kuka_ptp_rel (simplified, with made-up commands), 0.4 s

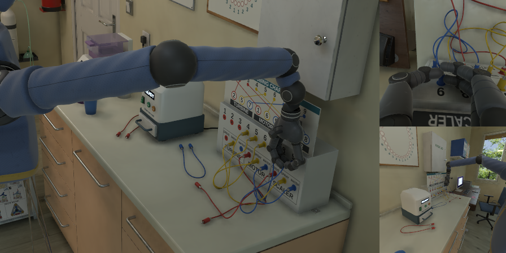R joints 118 40 -129 73 -74 26 17, 922 -473 1065, 5 2 -100, -24 97 0, 0, tips 0 -12 159, 15 3 161, -15 12 160. Torso joints 687. Base. Camera 80 -1747 1909, 33 84 -44, 94 -34 5

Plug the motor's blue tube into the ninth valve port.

PTP_REL {A1 -0.27, A2 -0.53, A3 -0.11, A4 -0.81, A5 0.03, A6 0.17, A7 -0.67}
